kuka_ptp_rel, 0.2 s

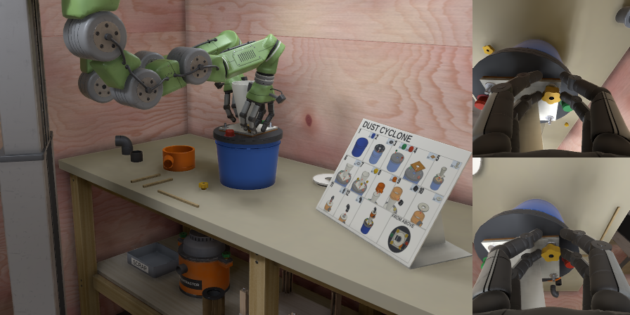R joints -29 39 54 9 58 -128 -137, 556 132 209, -13 17 -98, -82 -58 0, 25, tips 18 -20 146, 18 21 147, -18 22 147, -18 -22 147. L joints 19 -2 95 14 58 -129 -111, 554 312 208, 14 -16 -98, 78 62 1, 25, tips 18 20 147, 18 -21 147, -18 -22 147, -18 23 147. Torso joints 712. Base. Camera 109 -1577 594, 21 94 -27, 98 -22 0

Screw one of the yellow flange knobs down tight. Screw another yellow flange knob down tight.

R: PTP_REL {A1 -0.09, A2 -8.14, A3 9.97, A4 -0.51, A5 -2.60, A6 3.78, A7 16.03}
R: GRIP(10.6)
R: SET_thumb({thumb_x 0.0, thumb_y 7.1, thumb_z -3.9})
R: SET_index({index_x 0.0, index_y -10.7, index_z -5.9})
R: SET_middle({middle_x 0.0, middle_y -13.3, middle_z -6.6})
R: SET_ring({ring_x 0.0, ring_y 12.3, ring_z -6.4})
L: PTP_REL {A1 0.26, A2 8.06, A3 -7.32, A4 -1.42, A5 4.26, A6 -5.85, A7 -15.49}
L: GRIP(0.0)
L: SET_thumb({thumb_x 0.0, thumb_y -13.4, thumb_z -6.0})
L: SET_index({index_x 0.0, index_y 20.1, index_z -8.9})
L: SET_middle({middle_x 0.0, middle_y 19.7, middle_z -8.8})
L: SET_ring({ring_x 0.0, ring_y -19.9, ring_z -8.6})
